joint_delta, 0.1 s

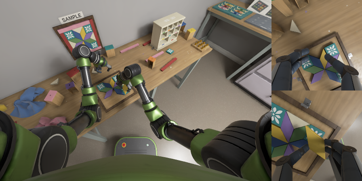R joints -31 18 103 23 -88 147, 507 84 76, 0 -1 -100, -34 -94 1, 37, tips 0 -27 145, 12 26 147, -12 27 146. L joints 9 26 102 42 -110 101, 629 243 138, 26 6 -96, 8 -100 -4, 41, tips 0 29 146, 12 -28 146, -12 -28 147. Torso joints 598. Base. Head 0 60. Camera 101 2 747, 50 0 -87, 0 -100 0

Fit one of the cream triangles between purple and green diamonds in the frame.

R441507473507519488485t500510497i500492498m500493498 L563461542486499227501t500499500i500500500m500500500 B500500500 E501500
